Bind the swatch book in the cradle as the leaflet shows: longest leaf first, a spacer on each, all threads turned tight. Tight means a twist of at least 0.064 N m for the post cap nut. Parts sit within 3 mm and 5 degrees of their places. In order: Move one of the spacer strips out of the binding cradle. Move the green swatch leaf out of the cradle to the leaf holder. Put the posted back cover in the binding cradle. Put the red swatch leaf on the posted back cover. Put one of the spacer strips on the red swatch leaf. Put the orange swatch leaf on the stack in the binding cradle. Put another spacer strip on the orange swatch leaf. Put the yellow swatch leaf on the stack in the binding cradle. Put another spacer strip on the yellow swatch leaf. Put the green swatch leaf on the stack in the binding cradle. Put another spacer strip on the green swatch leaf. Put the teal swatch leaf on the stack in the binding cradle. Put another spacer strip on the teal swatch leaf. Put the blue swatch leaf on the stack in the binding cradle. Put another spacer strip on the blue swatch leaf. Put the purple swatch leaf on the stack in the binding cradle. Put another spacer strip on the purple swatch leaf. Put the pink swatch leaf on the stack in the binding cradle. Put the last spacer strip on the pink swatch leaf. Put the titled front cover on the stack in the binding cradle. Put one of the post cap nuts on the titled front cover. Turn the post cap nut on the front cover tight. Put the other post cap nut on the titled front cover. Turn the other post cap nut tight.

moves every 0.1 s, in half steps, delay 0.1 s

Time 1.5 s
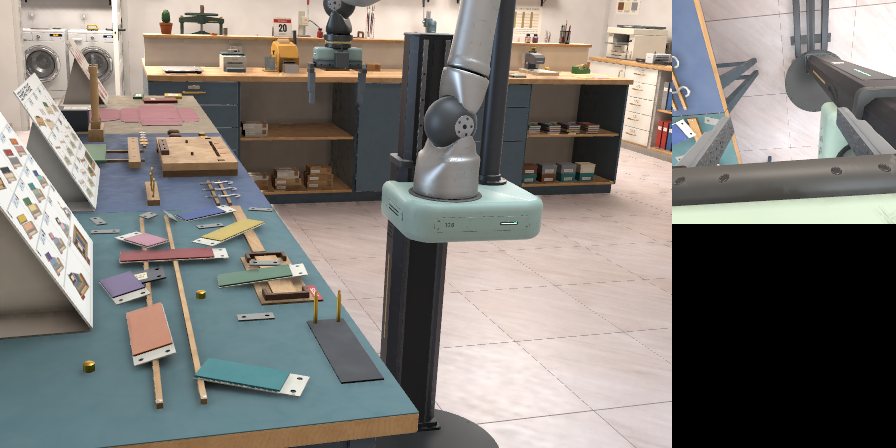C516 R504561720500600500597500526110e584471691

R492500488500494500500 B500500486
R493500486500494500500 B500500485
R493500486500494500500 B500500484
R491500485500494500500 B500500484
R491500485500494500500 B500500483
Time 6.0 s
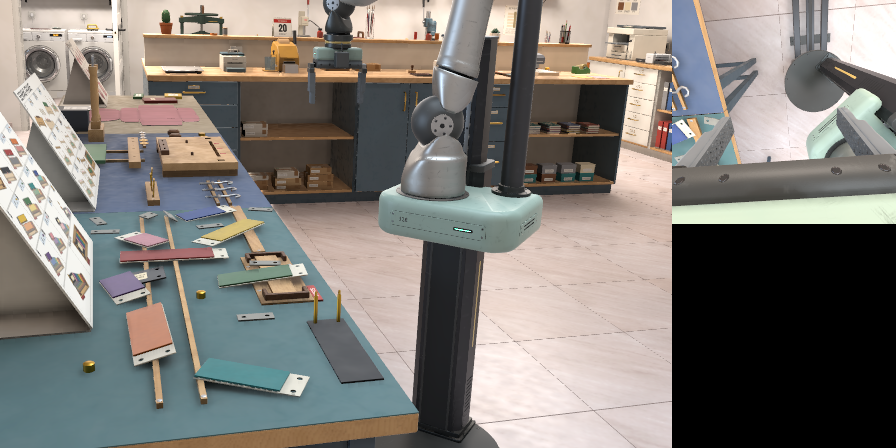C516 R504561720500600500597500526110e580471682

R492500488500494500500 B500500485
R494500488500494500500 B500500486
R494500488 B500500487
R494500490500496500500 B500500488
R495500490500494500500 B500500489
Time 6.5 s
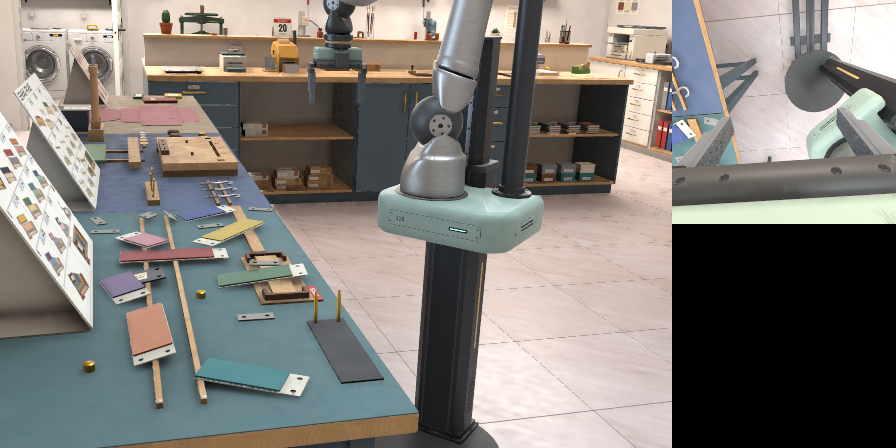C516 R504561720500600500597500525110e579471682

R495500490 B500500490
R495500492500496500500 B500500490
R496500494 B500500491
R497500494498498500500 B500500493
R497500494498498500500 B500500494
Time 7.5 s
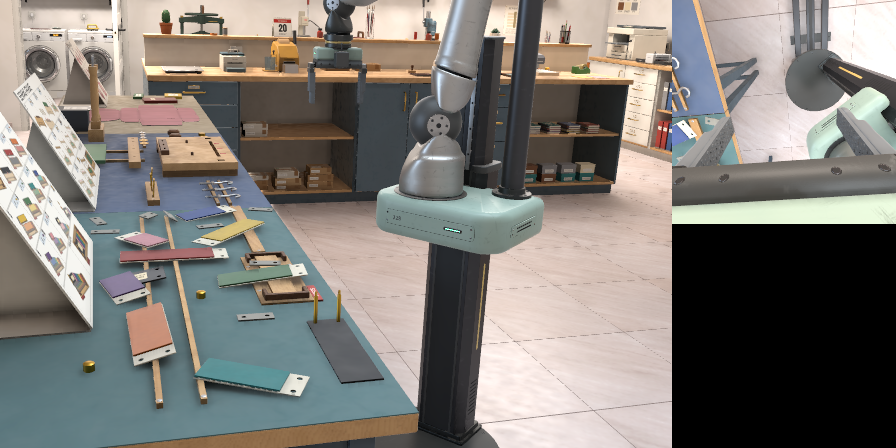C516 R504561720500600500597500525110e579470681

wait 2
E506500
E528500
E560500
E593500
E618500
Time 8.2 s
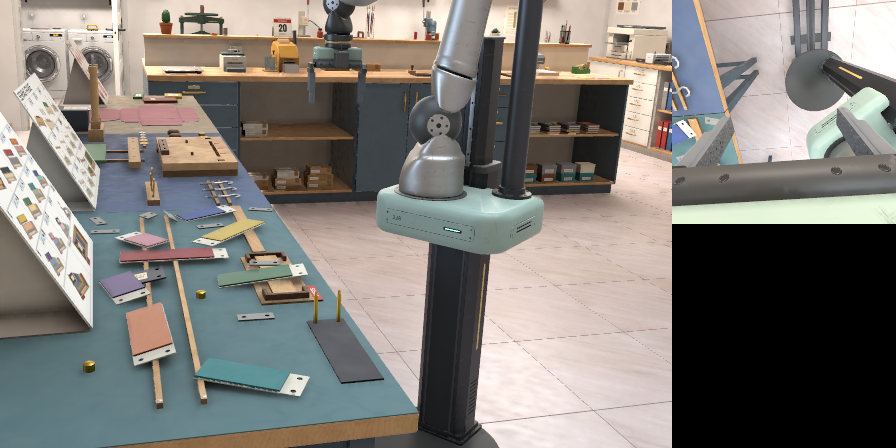C516 R504561720500600500597500525110e579470681

E629500
E624500
E603500
E570500
hold
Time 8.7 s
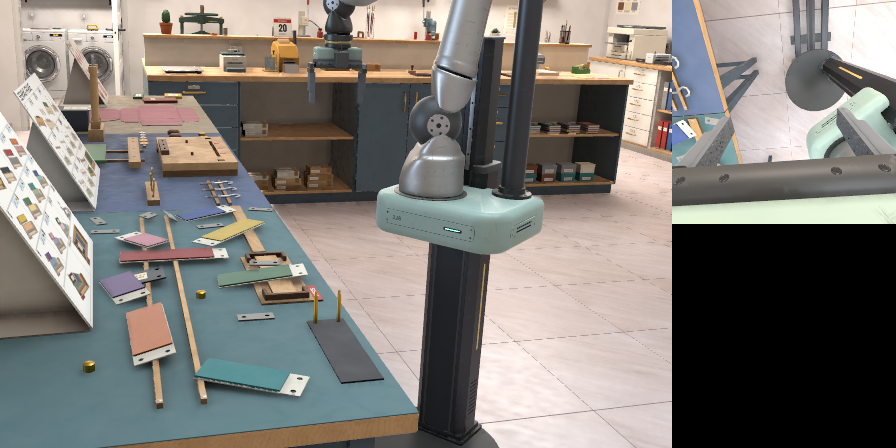C516 R504561720500600500597500525110e579470681

hold
hold
hold
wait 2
R498500496
R492506482
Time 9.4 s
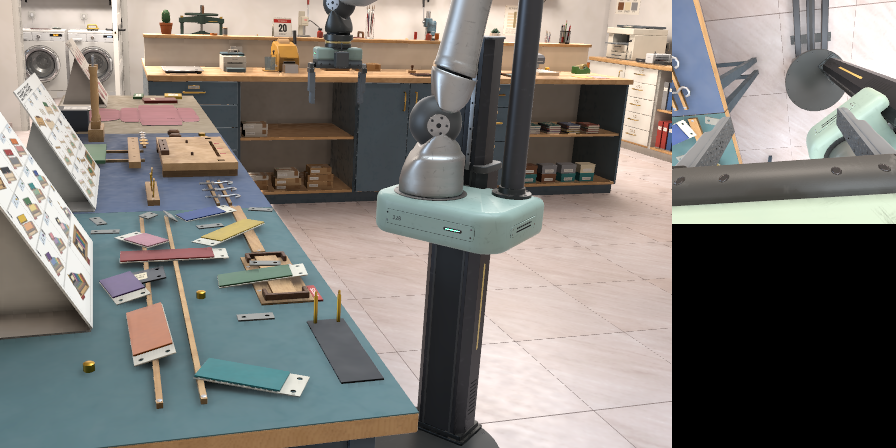C516 R504561720500600500597500525110e579470681

R485512461500502500500
R474522431
R463530405500502500460
R457534391500504500460
R456534387500504500464
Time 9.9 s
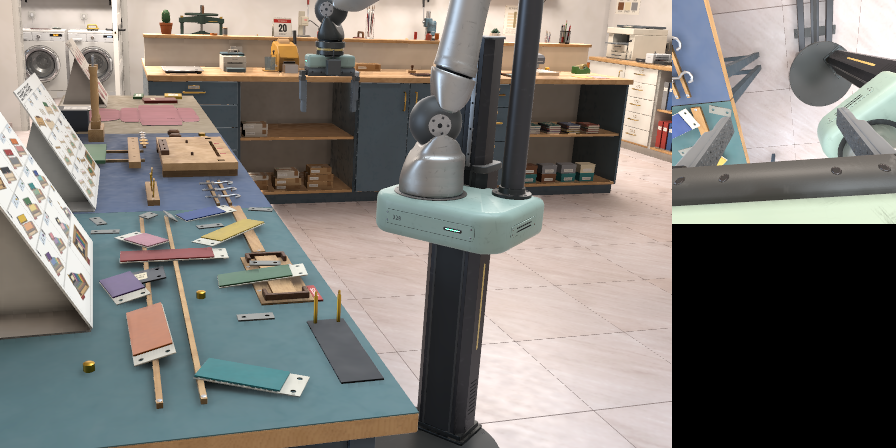C516 R498565705500600500597500524101e577470682

R457536385499504501500
R459536384499504501500
R462536384500504500500
R463538382499504501500
R466538382499504501500
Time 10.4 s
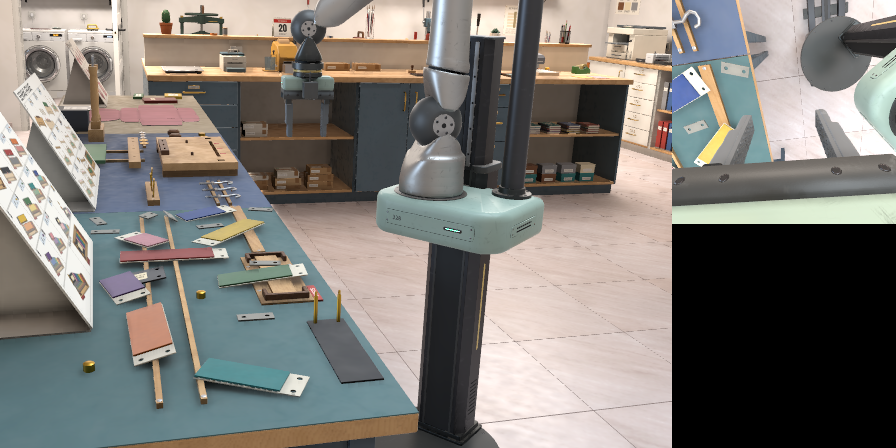C516 R486575674500600501598500520065e562468679

R469538382497504500500
R471540379497504500500
R476540380499504501500
R478540380499504501500
R481542380499506501500
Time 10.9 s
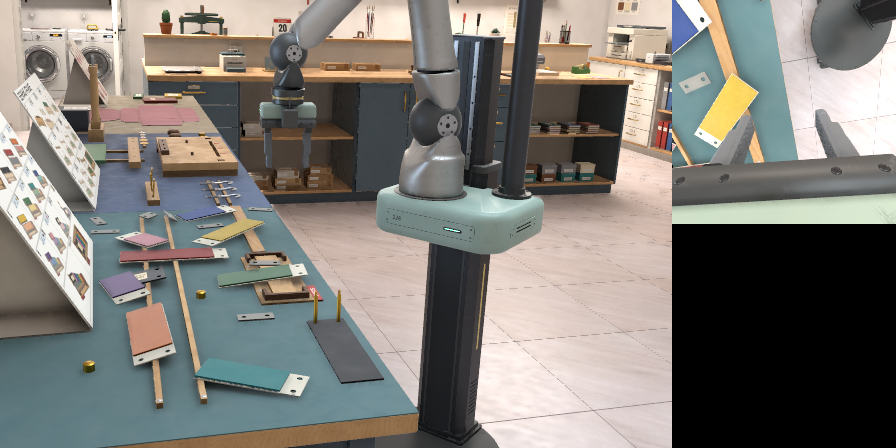C516 R478586641500600500599500517065e542470669

R485542379
R488542379500504500500
R490542380500504500500
R493544380499504501500
R497542381499504501500
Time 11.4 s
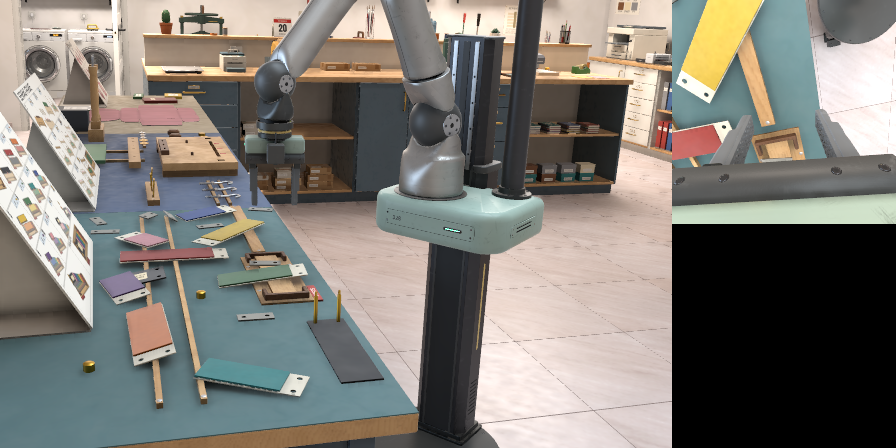C516 R474598608501600501599499512065e525478651

R497540390499504501500
R499530417499504501500
R499518446
R498508473
hold
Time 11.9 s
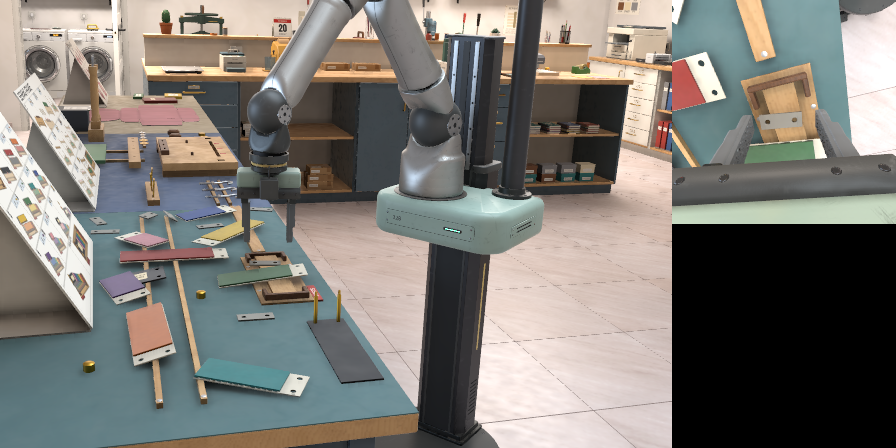C516 R474607583500600501600500509065e517489634

hold
hold
R497508492
R495518485500498500500
R497528486
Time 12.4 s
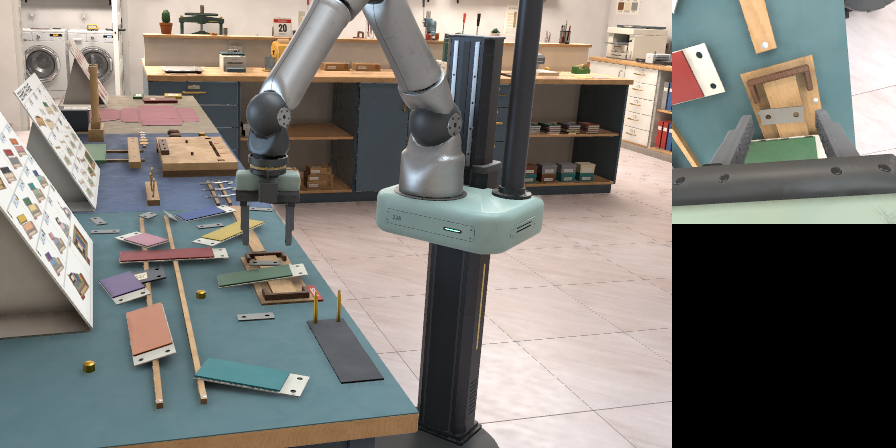C516 R474608581500600500600500509065e517490633

R497530492
R498530496
R500524500
R501514501
hold
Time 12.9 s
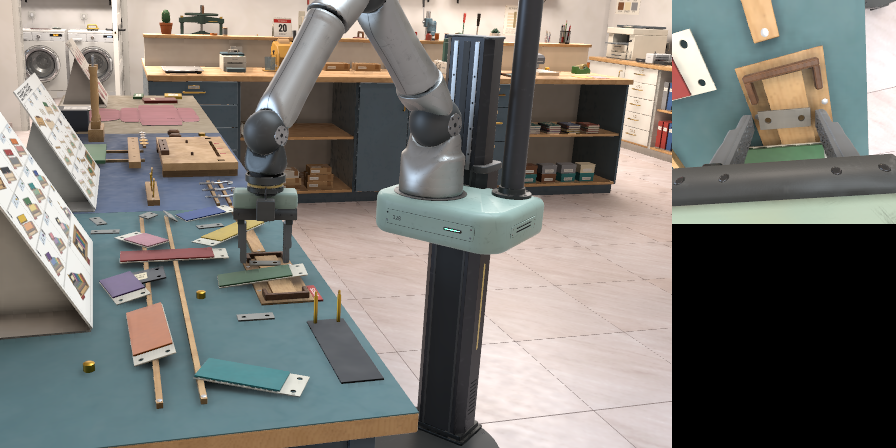C516 R473615579500600500600500510065e514494629

hold
R500500500500500500486
hold
hold
hold
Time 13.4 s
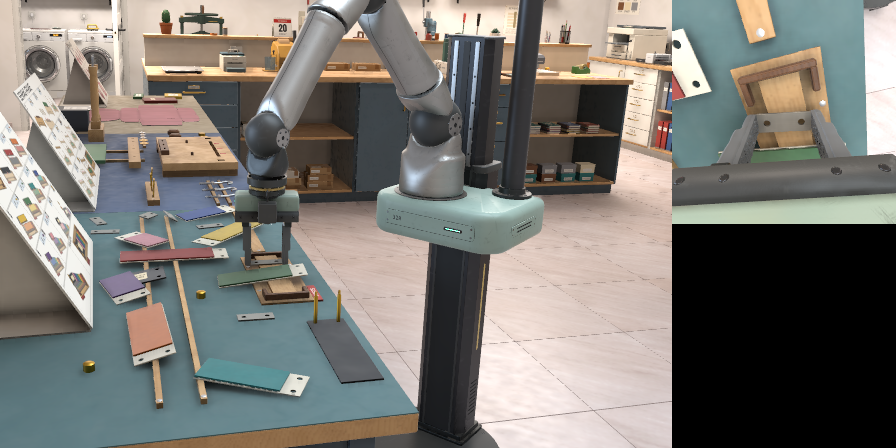C516 R474616579500600500599500510055e514494629

R494500500499500501495
hold
hold
R490480499
R479464499
R446466496503500503500
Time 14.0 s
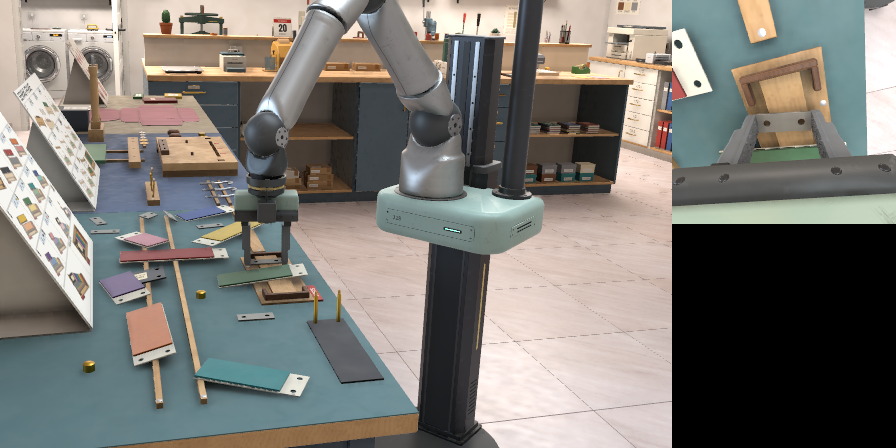C516 R473615579500600500599500510055e514494630

R411482490504500504500
R401508489
R416530492502500504500
R449540496
R480538498
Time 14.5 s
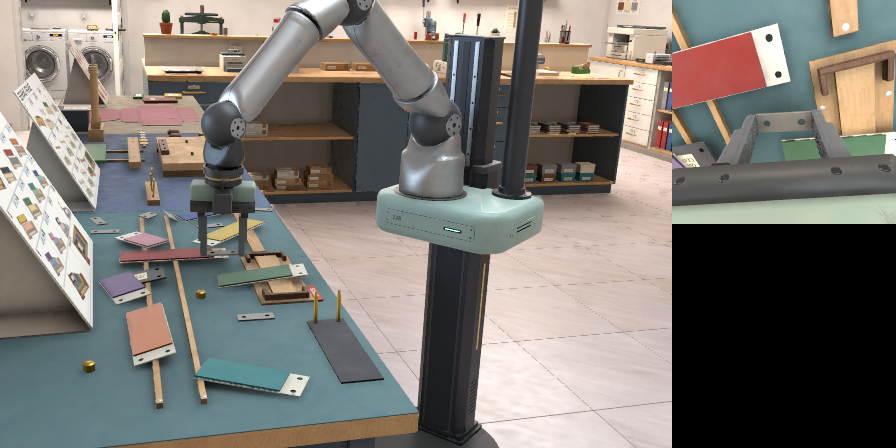C516 R452613577498600502599502510055e505501628

R497522500
R500508500500500500510
hold
hold
hold
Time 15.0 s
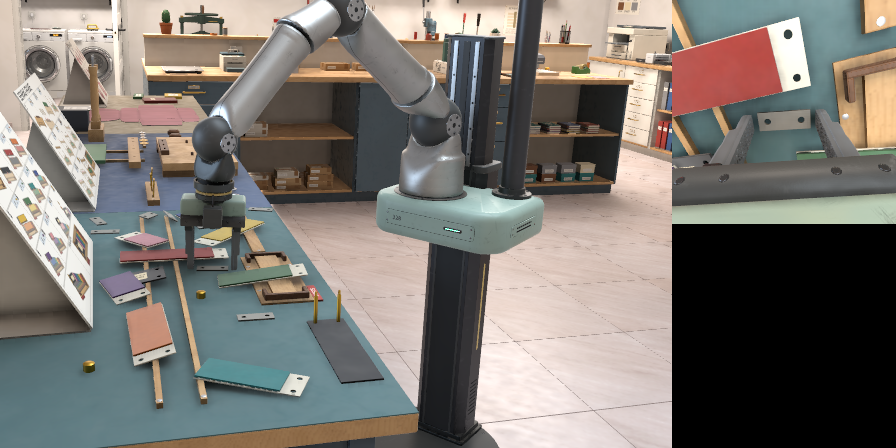C516 R450618577497600502599503510065e503505626

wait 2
R500480500
R503456500500496500500
R514434497500480497500
R529428492500458494500
R545452487498436493500
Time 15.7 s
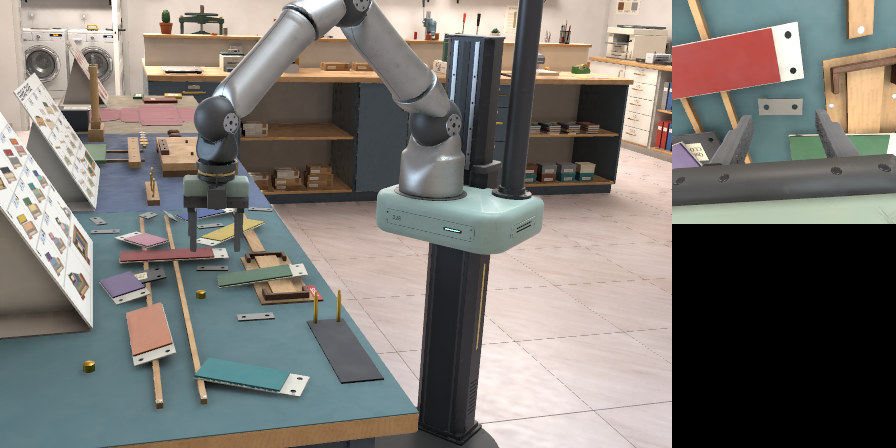C516 R452607576498600502598502521065e505501629

R556486484497420492500
R558506483496414493500
R558510483496412493500
R559510484493412493500
R559510484491412492500
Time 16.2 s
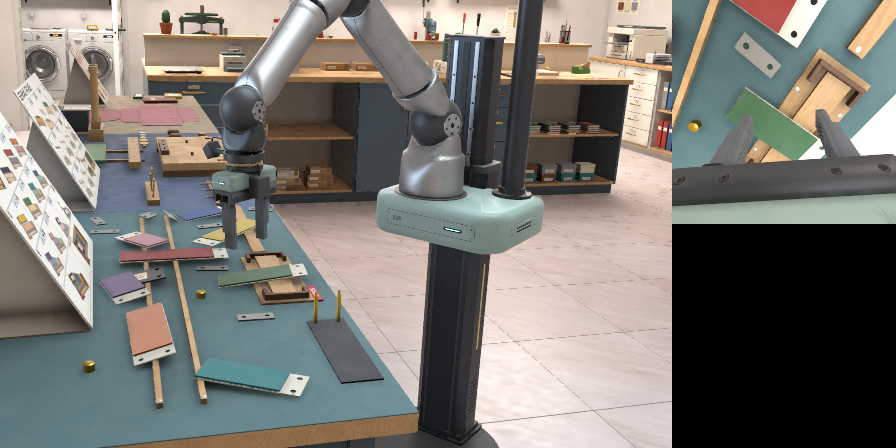C516 R467605571504600499554499584065e506496635

R559508484491416495500
R555510486491422495500
R541508489493440496500
R527504492494460497500
R514502497496480499500
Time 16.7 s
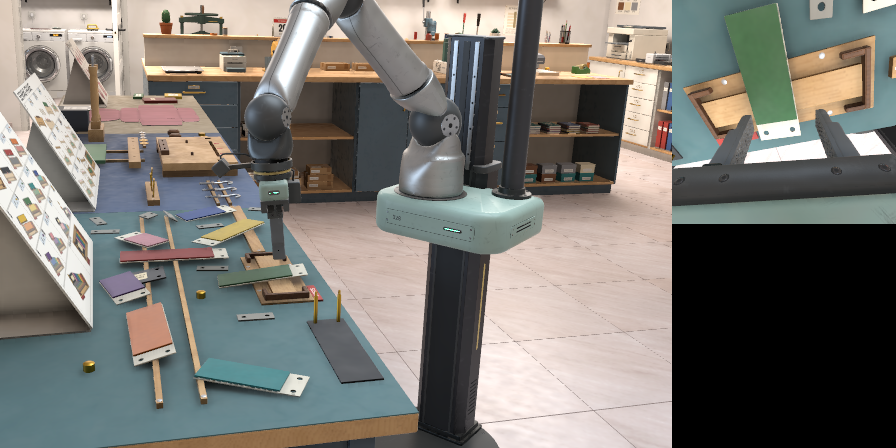C516 R481607568510599497488505599065e503496638

hold
hold
hold
R497490497501512499500
R494482497504526498500
